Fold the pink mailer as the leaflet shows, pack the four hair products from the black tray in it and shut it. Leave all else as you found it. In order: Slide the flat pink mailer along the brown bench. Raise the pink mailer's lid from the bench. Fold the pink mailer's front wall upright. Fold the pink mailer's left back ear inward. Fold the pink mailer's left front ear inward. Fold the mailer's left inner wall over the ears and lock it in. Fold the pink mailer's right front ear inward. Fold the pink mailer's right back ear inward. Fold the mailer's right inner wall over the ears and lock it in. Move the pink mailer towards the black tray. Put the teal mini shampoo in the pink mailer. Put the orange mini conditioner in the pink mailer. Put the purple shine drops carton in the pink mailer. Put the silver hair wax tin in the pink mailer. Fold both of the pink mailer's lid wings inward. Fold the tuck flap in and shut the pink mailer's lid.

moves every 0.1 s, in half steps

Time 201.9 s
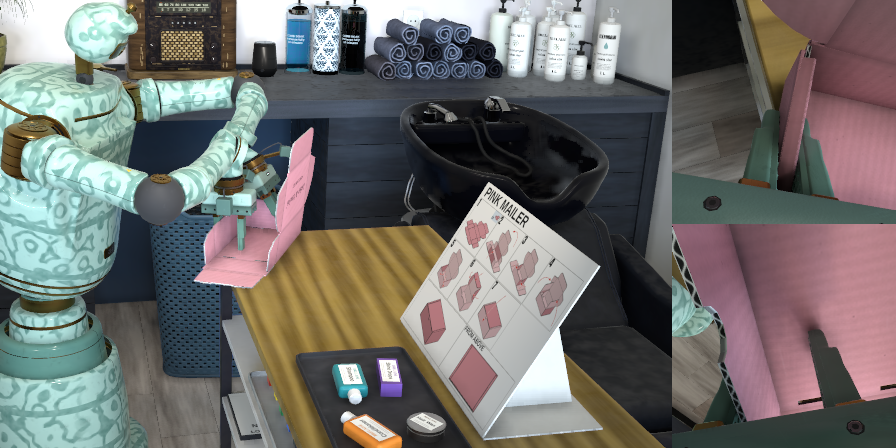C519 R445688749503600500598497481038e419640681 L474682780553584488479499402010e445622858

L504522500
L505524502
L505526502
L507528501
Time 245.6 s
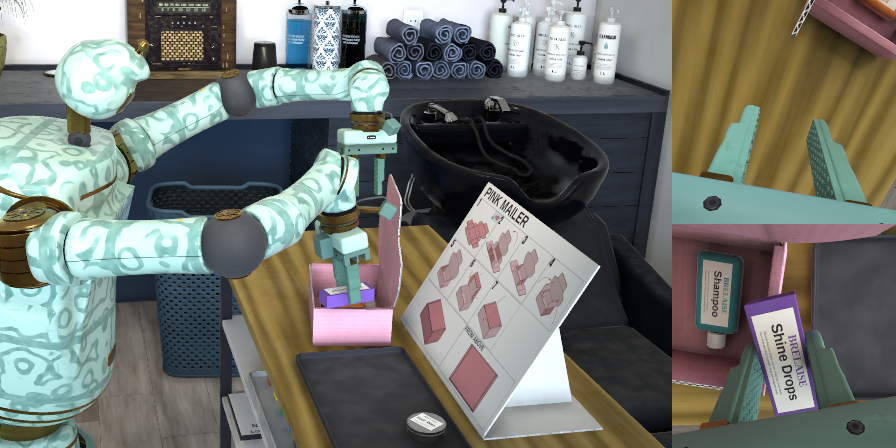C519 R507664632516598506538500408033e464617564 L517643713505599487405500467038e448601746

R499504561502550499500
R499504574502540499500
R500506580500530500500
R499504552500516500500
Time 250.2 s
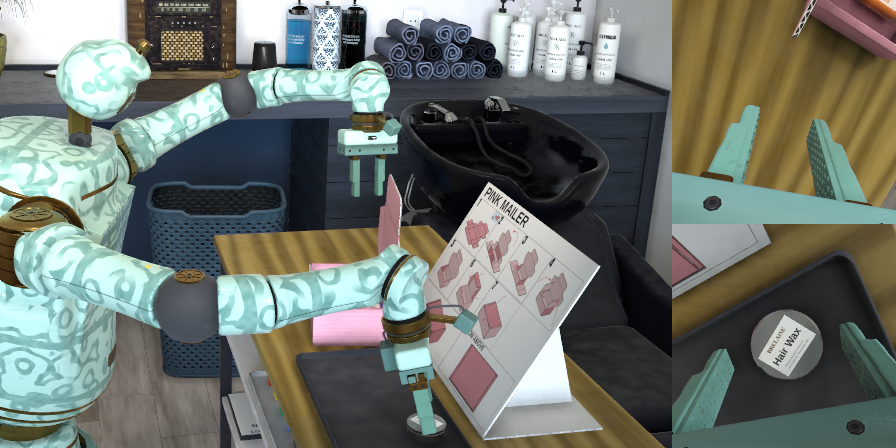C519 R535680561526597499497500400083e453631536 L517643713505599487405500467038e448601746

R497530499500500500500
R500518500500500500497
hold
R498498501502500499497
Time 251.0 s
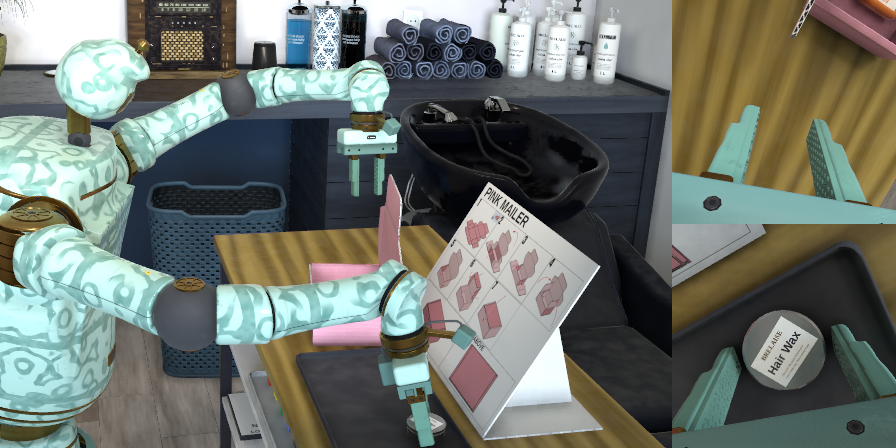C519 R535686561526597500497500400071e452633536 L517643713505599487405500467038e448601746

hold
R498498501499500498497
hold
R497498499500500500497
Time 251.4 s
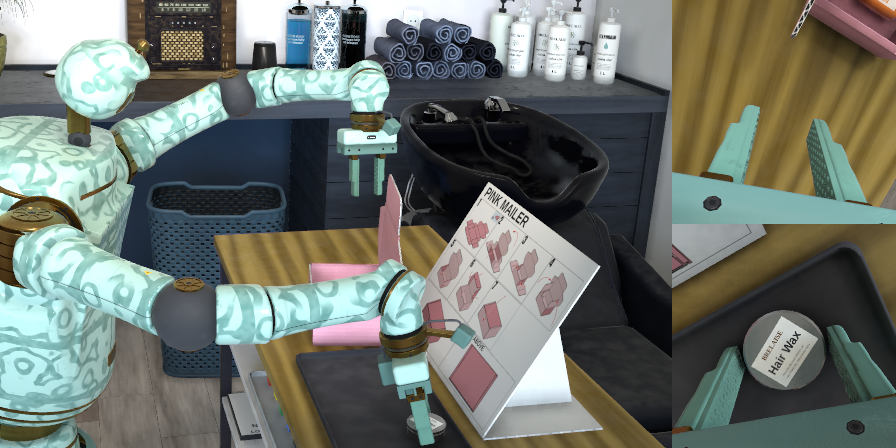C519 R535686561527596499497500400065e452633536 L517643713505599487405500467038e448601746

R500498500
R500498500500500500497
hold
R498498501500500500497
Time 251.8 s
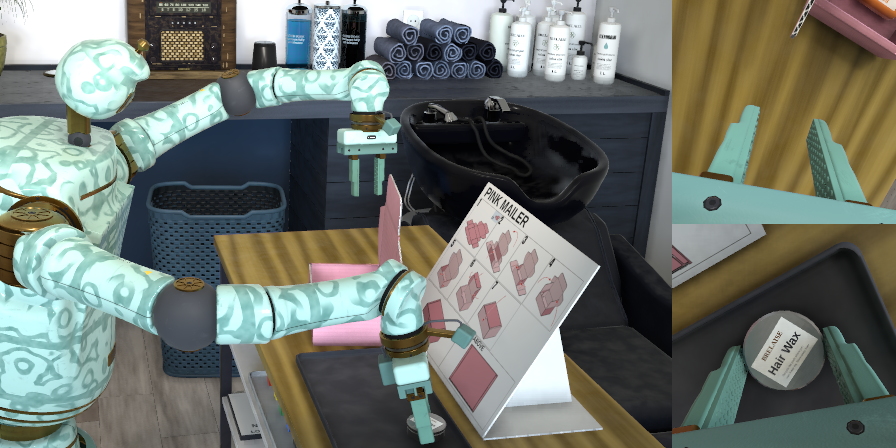C519 R535686561526596499497500400059e452633536 L517643713505599487405500467038e448601746

hold
R498500501500500500497
hold
hold
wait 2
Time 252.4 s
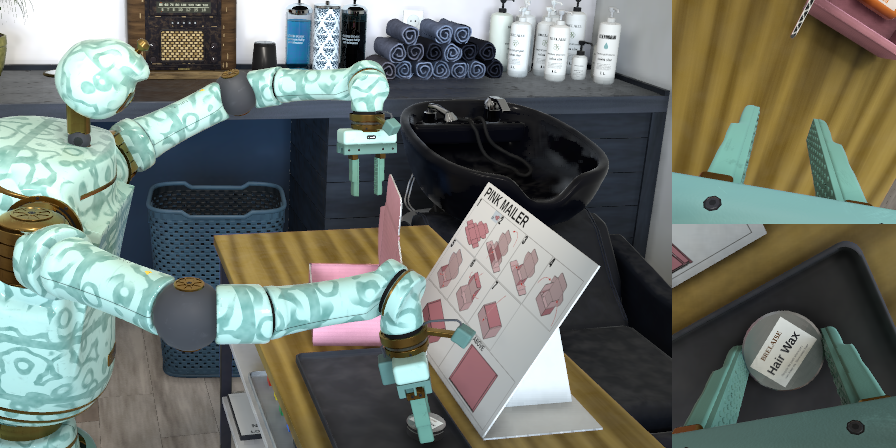C519 R535686561526596499497500400056e452633536 L517643713505599487405500467038e448601746

R496454509
R487412524
R471420554
R457454584e503466505
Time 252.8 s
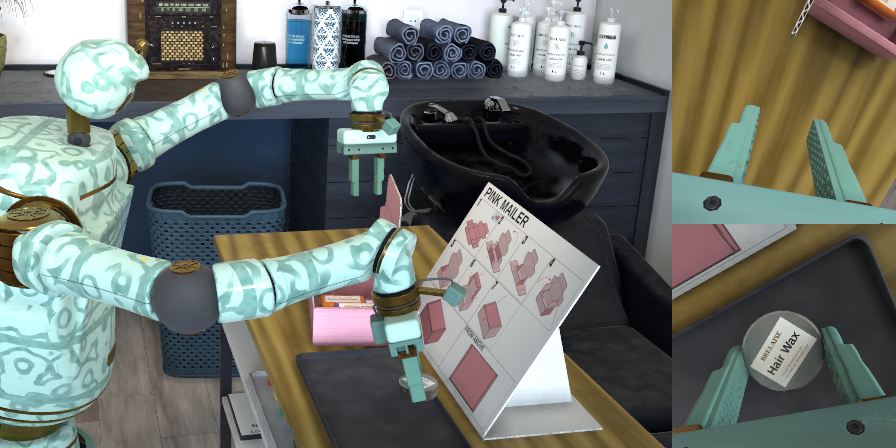C519 R532673567527596499497500400056e452627536 L517643713505599487405500467038e448601746

R451474598500498500500
R448478602
R449478604501496502500
R449480604
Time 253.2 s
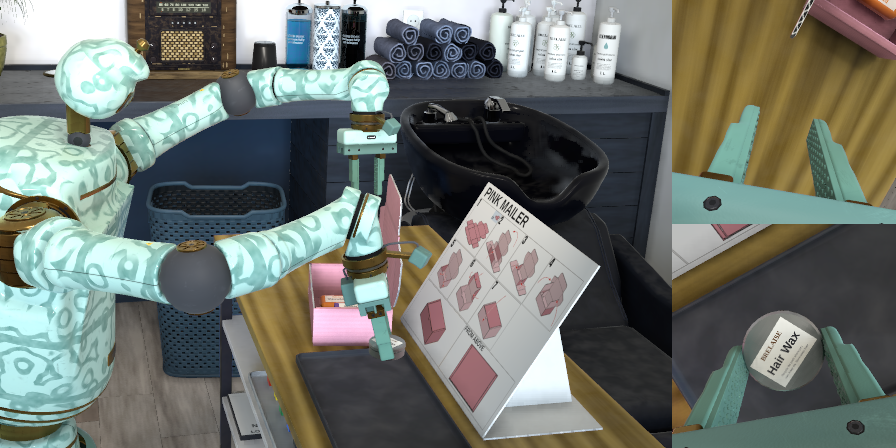C519 R520667592526596500499500400056e454621539 L517643713505599487405500467038e448601746

R449480604500498500500
R448480602500496500500
R453482604
R461486606
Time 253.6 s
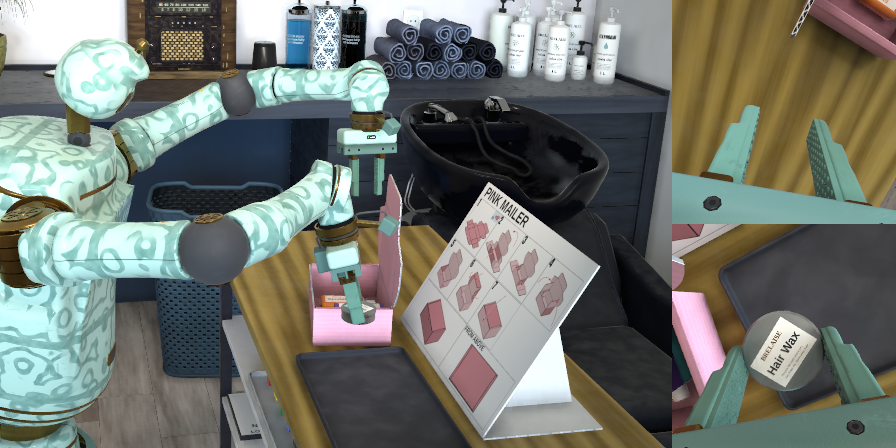C519 R509664615526597500501499400056e459615549 L517643713505599487405500467038e448601746

R475494611500496500500
R487502614
R494504614502496499500
R496504614
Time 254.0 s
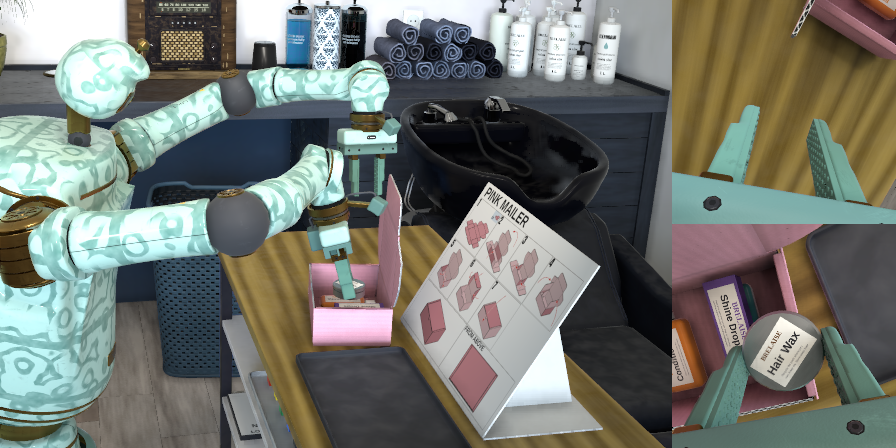C519 R506664640526597500504499400056e464612569 L517643713505599487405500467038e448601746

R496506614502496499500
R497506615
R499506614
R499506606
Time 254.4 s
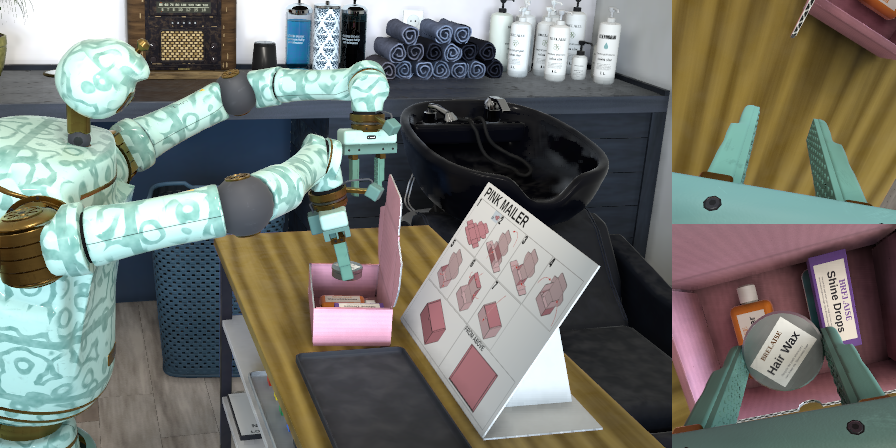C519 R506666665525597501505500400056e465614594 L517643713505599487405500467038e448601746

R498502563
R499498521
hold
hold
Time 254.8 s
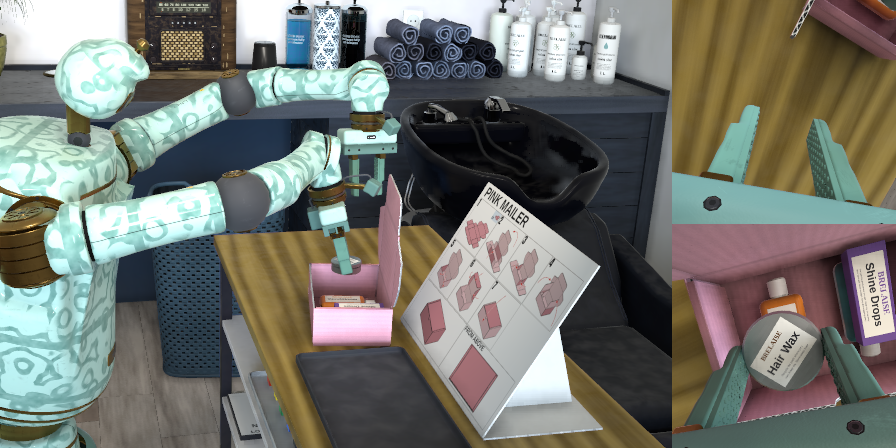C519 R506666670526597501505500400056e463615603 L517643713505599487405500467038e448601746

hold
hold
R497522499
R496546500500498500500
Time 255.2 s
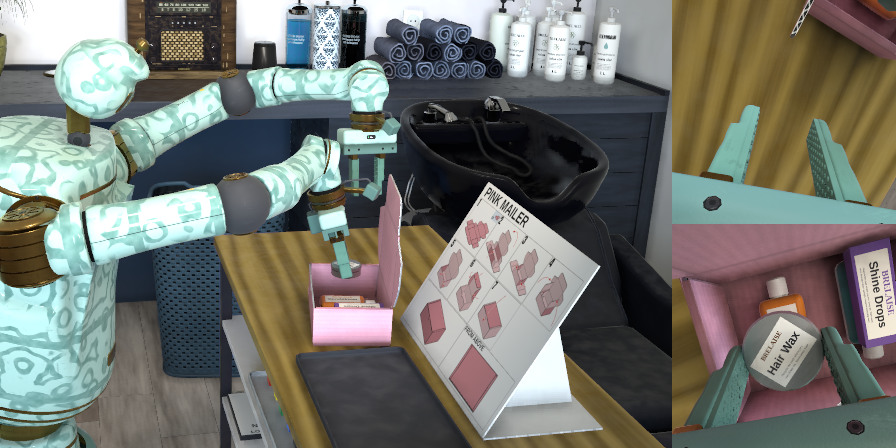C519 R505670670526597501505500400056e463616603 L517643713505599487405500467038e448601746

R496554502
R498550501
R497538499
R499524498500500500512
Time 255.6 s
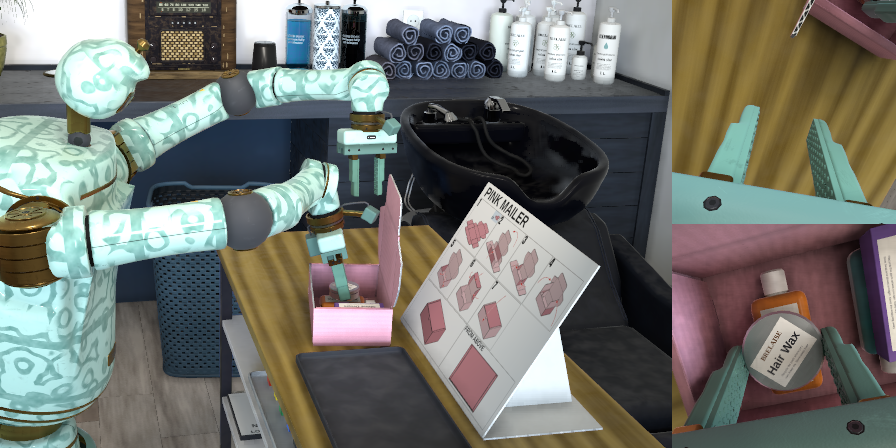C519 R505680671526597502506500400057e464622603 L517643713505599487405500467038e448601746

R499510498
hold
R498500501
hold
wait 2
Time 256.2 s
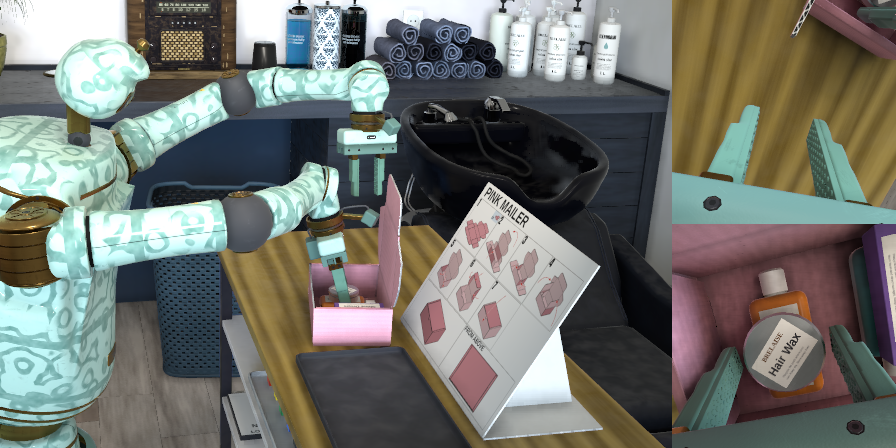C519 R505681671526597501506500400068e464623603 L517643713505599487405500467038e448601746

R499472498
R499446498
R498436501
R498438492501496502491
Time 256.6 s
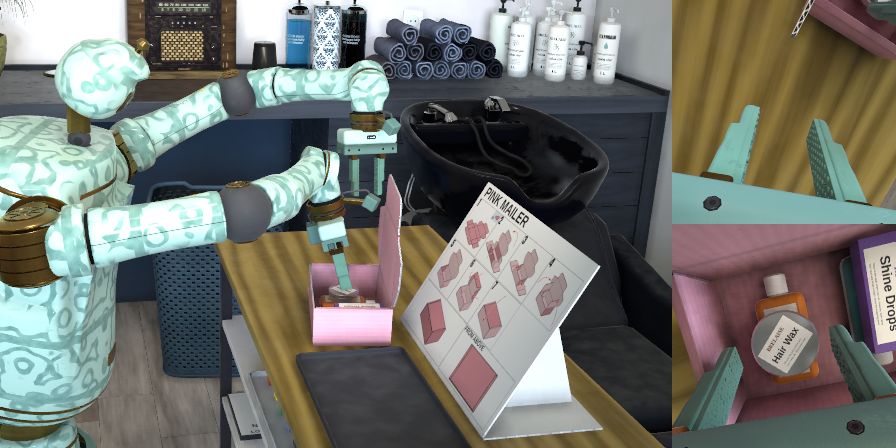C519 R505671671526597502506500400068e463618603 L517643713505599487405500467038e448601746

R497448448508480507500
R495456400516464514494
R499460382520456513500
R501460390521452505496
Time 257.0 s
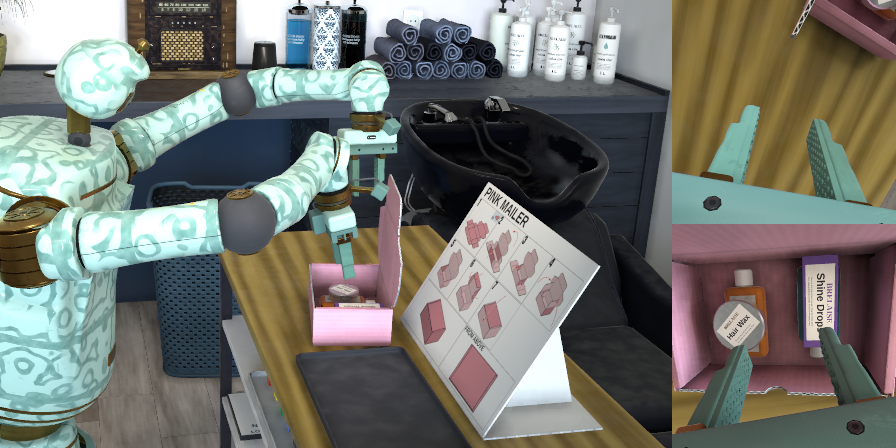C519 R505661653518597516528511405053e466617579 L517643713505599487405500467038e448601746

R503462403522450496500
R508462409523450488497
R512464411524450486500
R514464415523452484497 L500498496500502500500
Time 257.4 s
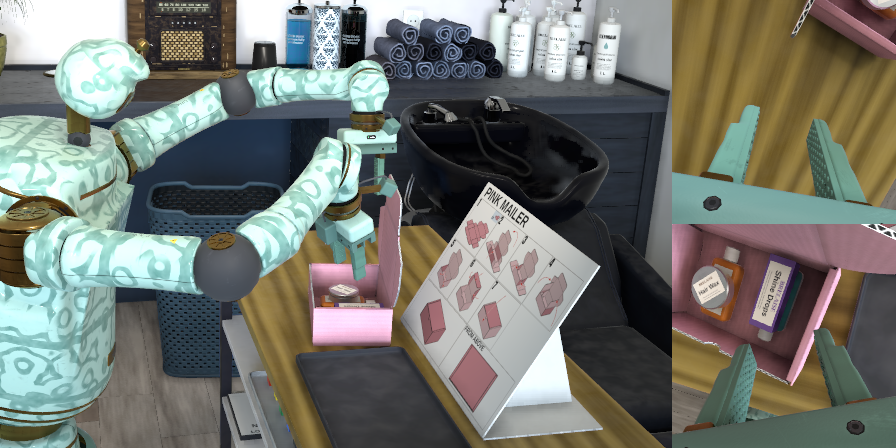C519 R507652633514591540563523426046e462625553 L517643713505599487405500467038e447601746

R522464422522452480500 L508492476500512500500
R533462432520454477500 L517486454498520501500
R541464439517456471500 L521486443499524503500
R549468451516456470497 L522486445499526503500
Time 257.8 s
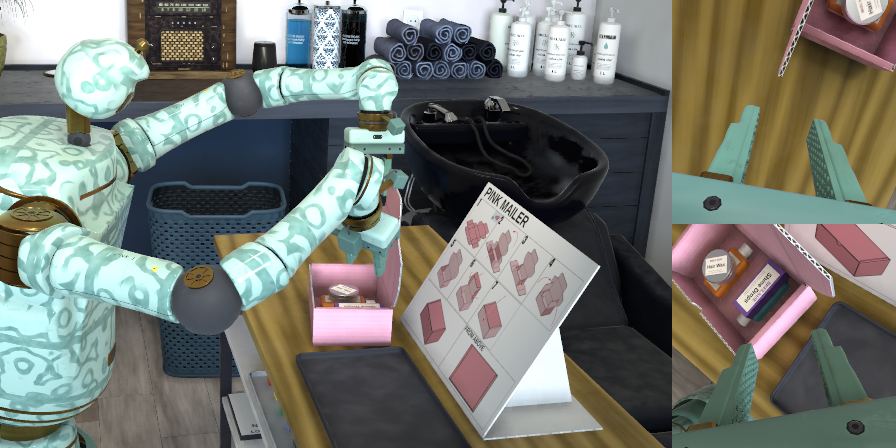C519 R513645618513582556585520452043e457631543 L519641706502599486403499477038e452600738

R565490483514458471500 L520484445499524503500
R574516515513464471500 L519486448500522500500
R549520518506478481500 L514492469500514500500
R515508508 L502496490
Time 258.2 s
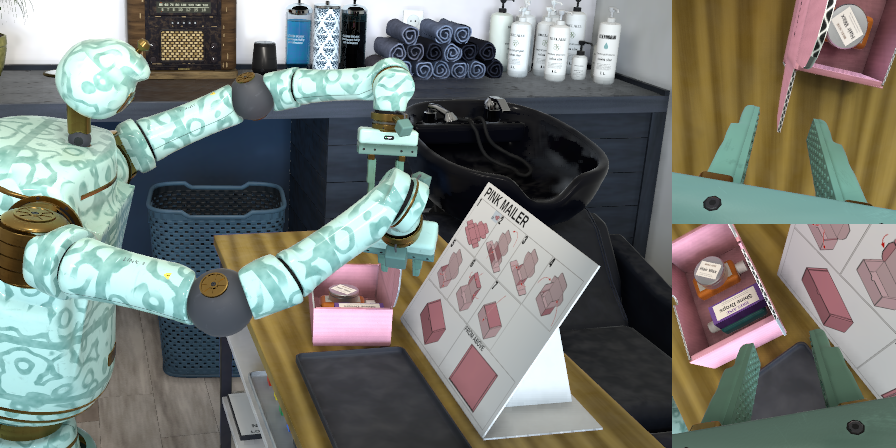C519 R527645616510572568598504481040e461635552 L524639694498599486400497496038e457599725

R499498503501500497500
L496496502499500498500
R500500500 L500500500
hold
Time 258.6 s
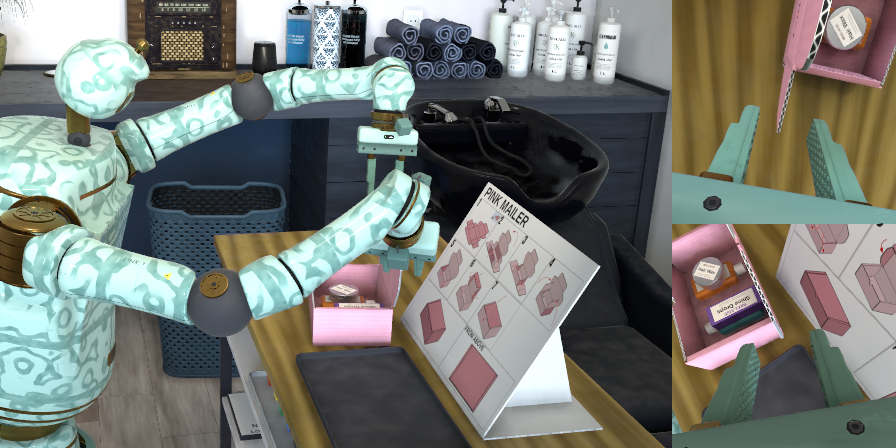C519 R528645616511572569598503482040e461635552 L524638694498599486400498496038e457599725

R498500505500500500496 L497502499500498500497
R494518528498496501500 L496520497500490500497
R491536554498492501497 L496542496501480502500
R493544566499492498500 L494552496501476502500
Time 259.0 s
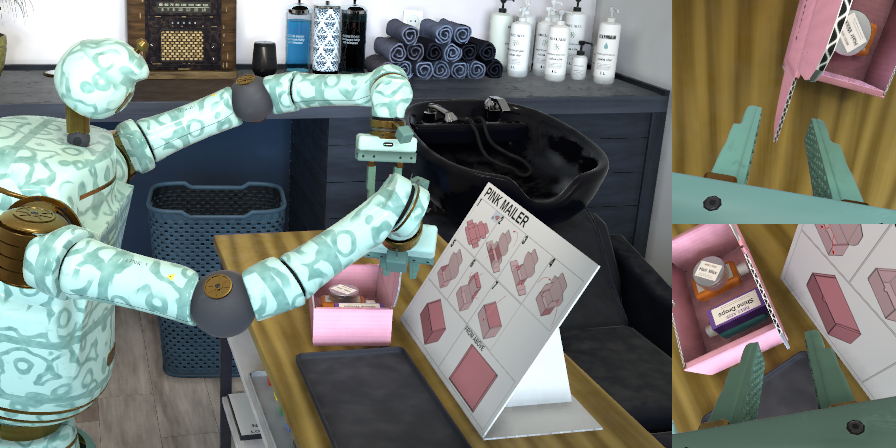C519 R527649622509572568599503484033e462637555 L523643693499599486401497488035e458601728

R492542560499492498467 L493548495502478499465
R491522536 L493528495502486499500
R495506512 L496508497
R499506507
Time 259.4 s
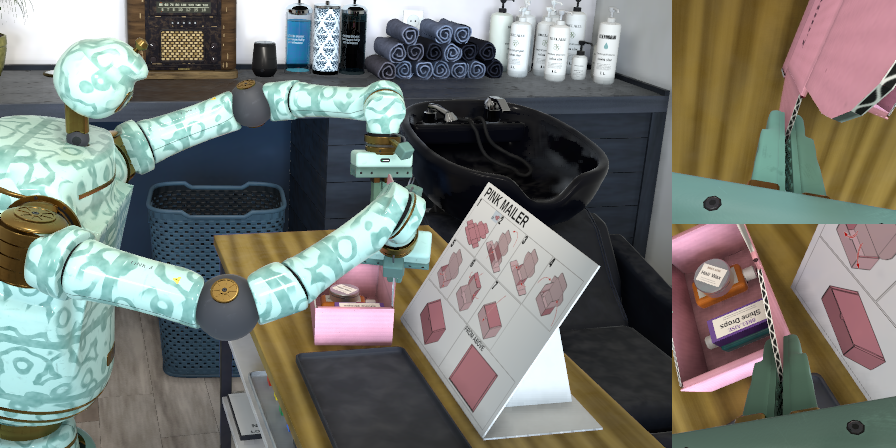C519 R526654630507573568599502488002e463640559 L522649693501599487403498477002e457604732

R499506507500502500500 L500506496499498503500
R495506507498520501500 L495506494501478502500
R489506510498540501500 L489506492501460502500
R485506510499548498500 L486506489501452502500
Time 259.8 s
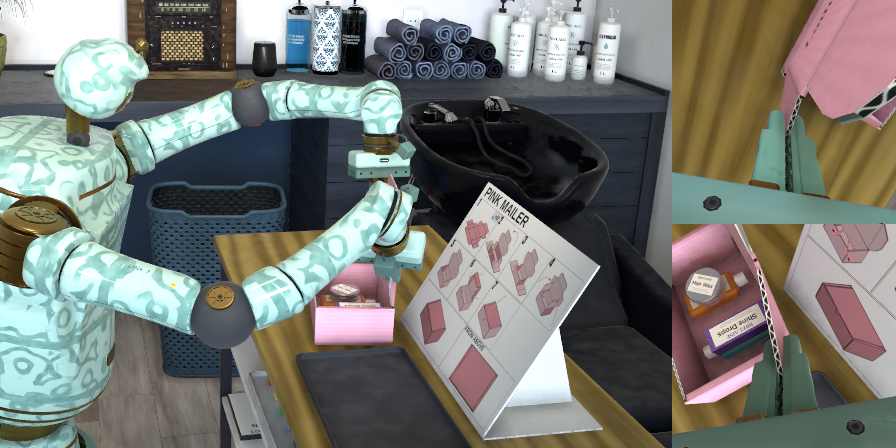C519 R525654630514573567597502476002e461642555 L522649693503599487406498466002e456604734

R483506511499548498500 L488506488501450502500
R486506512498548501500 L488506488501450502500
R487506513498548501500 L488506486502450504500
R488506512498548501500 L488506486502450504500
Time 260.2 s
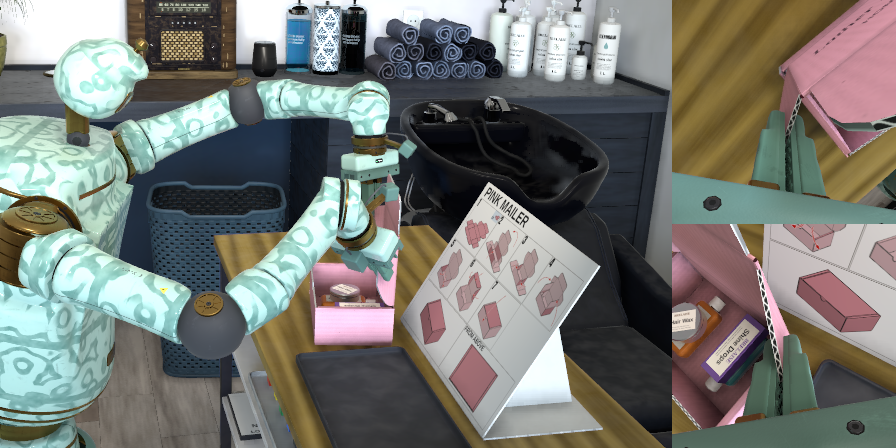C519 R522654631539573556581502441002e459642548 L519649691508599490426499433002e455604737

R489504514498548501500 L490506485502450504500
R489506514497548499500 L489506483501450502500
R487506515498550496500 L489508483500448500500
R488506517498552496500 L491508482500446500500
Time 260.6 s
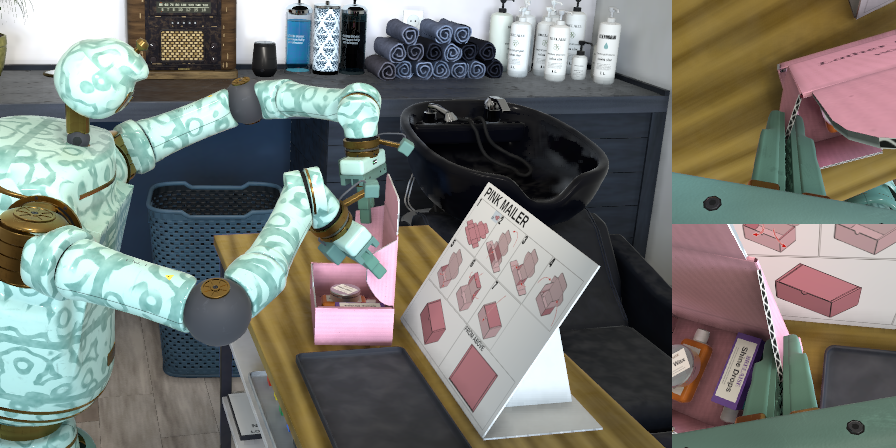C519 R519654634561572533547500412002e461638552 L516649688513599495462500408002e454604737

R490504516499552498500 L491508482500446500500
R492504515500548496500 L491508482499448498500
R492506515500546491500 L491510482499452494500
R491508513502544486500 L489512483498456487500
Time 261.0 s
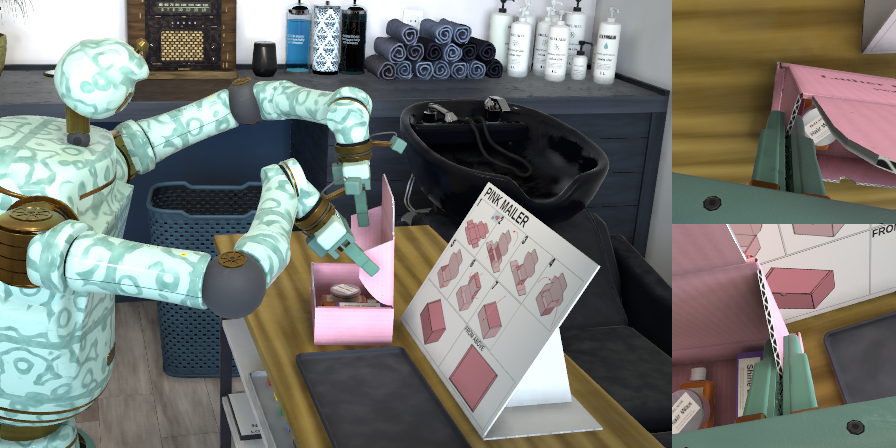C519 R517655637572569507509500400002e465632563 L515650684519598500501500400002e455604737

R488510512504536480500 L484514486497462481500
R486514507503520470500 L478520491499478471500
R481518503501506462500 L473524495502494463500
R480520501498498461500 L471526496504502462500
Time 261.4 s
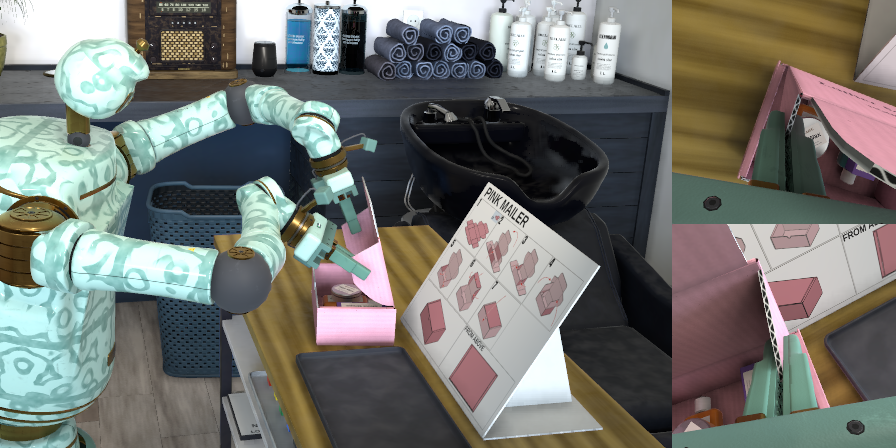C519 R514657638586550495491505401002e466635568 L510652683542591505519496402002e452606743

R482520500497494462500 L474528497505504464500
R484522499496494460500 L477530498505508466500
R487520500495494462500 L479528497506510468500
R491512500496494478500 L486520498505506482500
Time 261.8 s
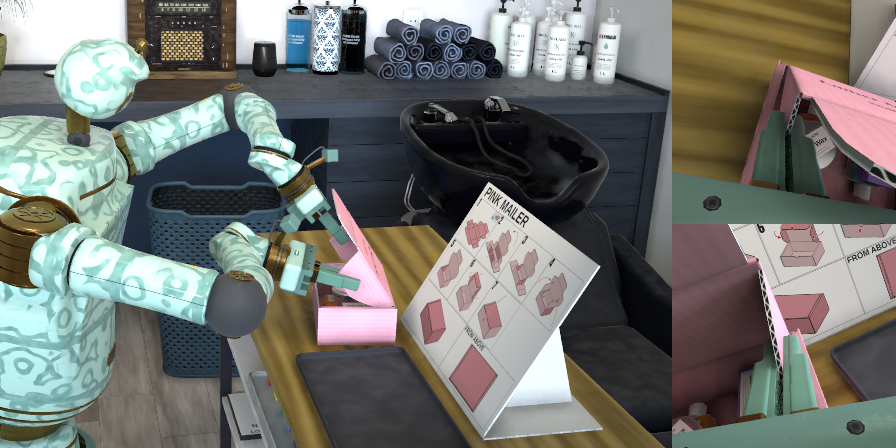C519 R511661637597525498496507400002e464643567 L506657683565576506515494401002e449609749

L492508497501504497500
R499500503496500500500
hold
R501500502
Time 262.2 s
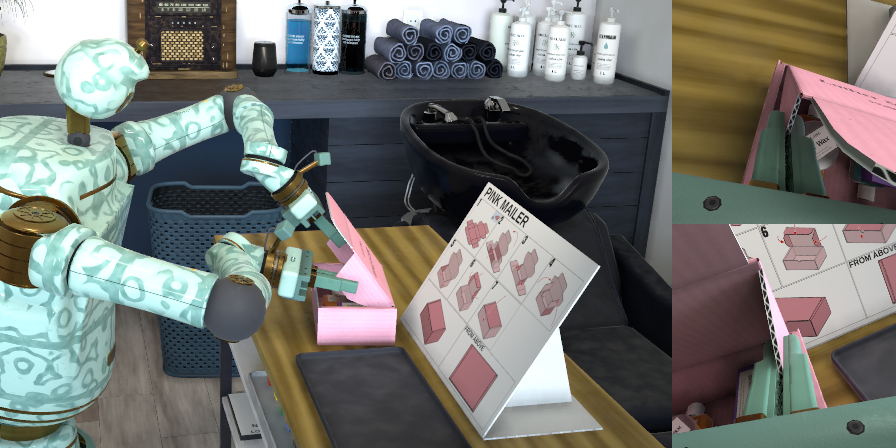C519 R510662637598519499498507400002e464643566 L505658683570572506514494401002e448610749

L498504496500502504520
hold
hold
hold
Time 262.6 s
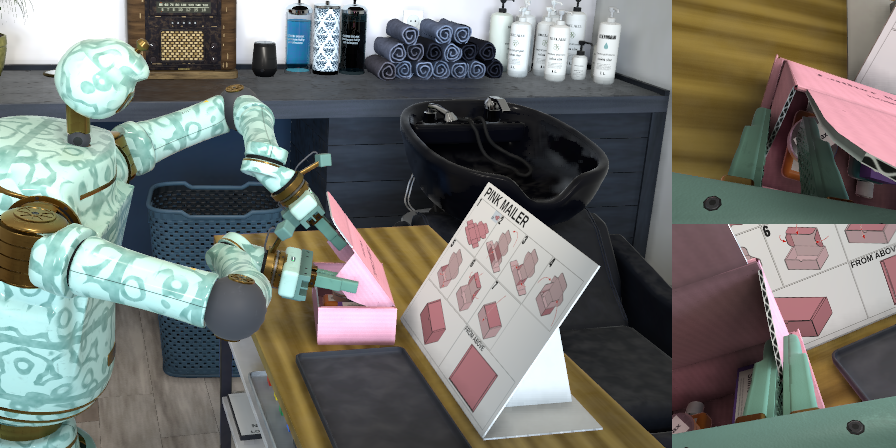C519 R510662638598519500499506400002e464643566 L505659682568573505513495401022e449610749

L496498500500502500500
L482486500501502497500
L470472499503502496500
L463464498
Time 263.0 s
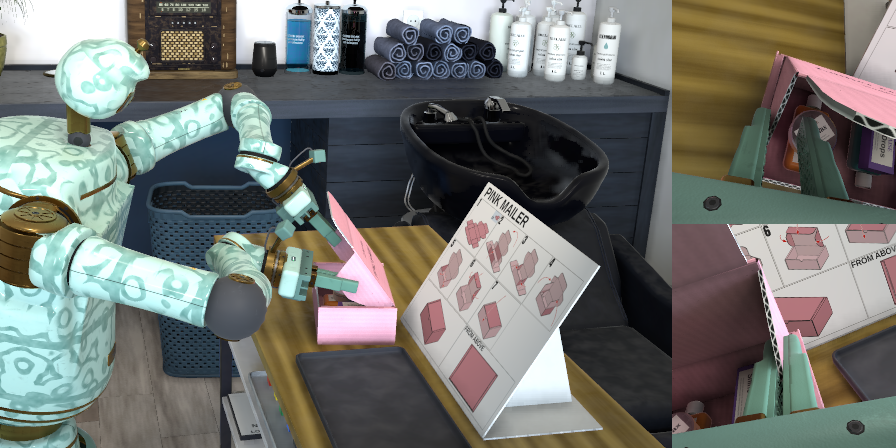C519 R510662638598519500499506400002e464643566 L502656683570572505512495401022e447608750

L462462501498498501500
L474468524479484506500e469496531
L486476549460470513500e452518555
L494478556453462517500
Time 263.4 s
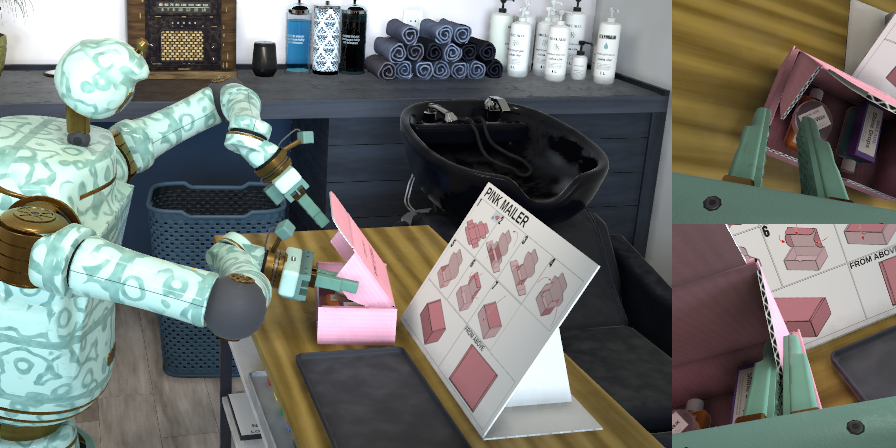C519 R510662637598519499498505400002e464643566 L496649686567574502520485403022e440607757

L504474549453458519507
L519470533458458523500
L533466517461456526510
L539464507462454528500
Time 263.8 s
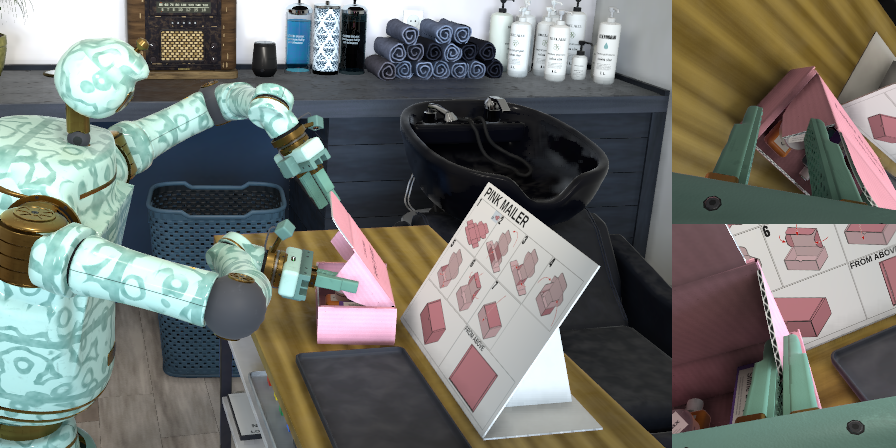C519 R510662638598519499498505400002e464643566 L500642696553585493557459429034e437610761

L539464498465454529509
L539464474474452529500
L538464446483448529505
L532468426489446528500
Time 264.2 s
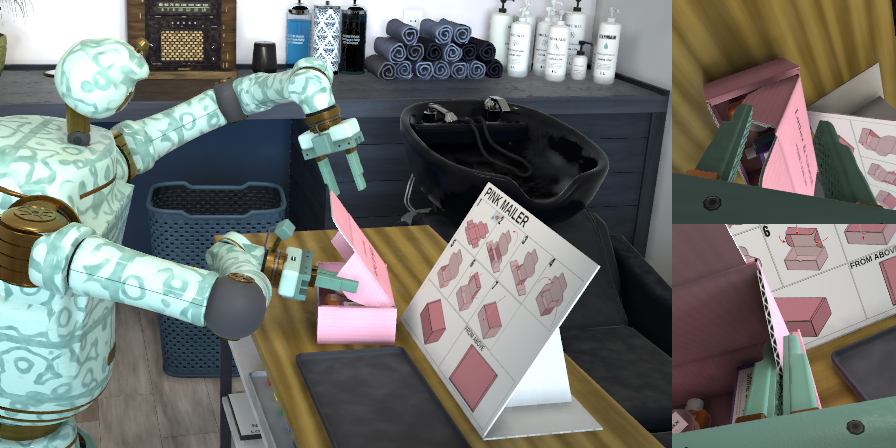C519 R510662638598519499498505400002e464643567 L508634690535593491586464465048e447605750

L526476413493446526500
L519484399500448522500
L510492394504454518500
L504496431503472510500
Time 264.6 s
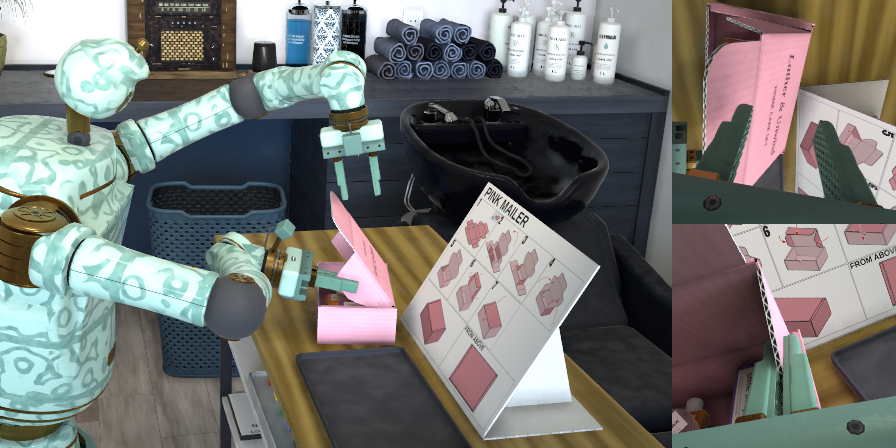C519 R510662638598519499498505400002e464643567 L512631671520598499598480498048e458598722

L500498478
hold
hold
hold
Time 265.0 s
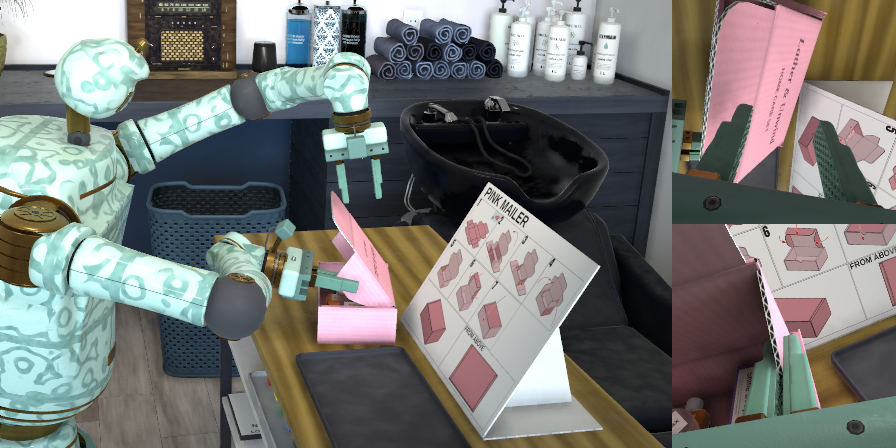C519 R510662638598519499498505400002e464643567 L512631666518598500598482506048e459597719

hold
L481524498502504504500
L462550496502508508500
L461562497501506506500
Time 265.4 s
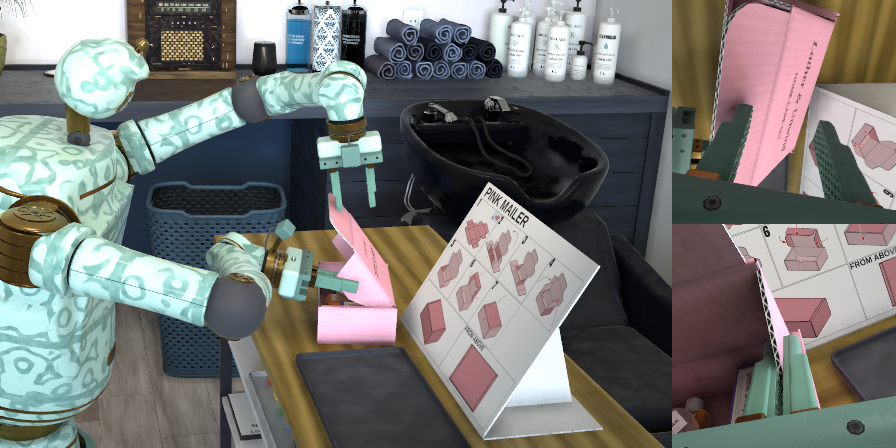C519 R510662638598519499498504400002e464643567 L509636665515599501599485503048e459600722

L470566499
L488556499
L500540500501502502500
L509532500499502507500
